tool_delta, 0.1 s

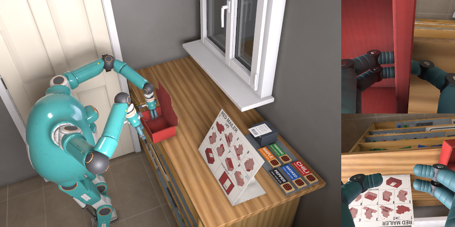R -226 1061 1140, 23 97 10, -34 -1 94, 40, tips 0 -29 130, 12 28 131, -12 28 130. L -231 1374 1633, 1 100 0, -35 0 94, 4, tips 0 14 129, 12 -8 131, -12 -6 130. Base. Camera 1389, -5 64 77, 100 8 0

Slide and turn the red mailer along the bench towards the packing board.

R501500500500500500499t500501500i500500500m500500500 L503500500500500500496t500488493i500511494m500509495 B500500500
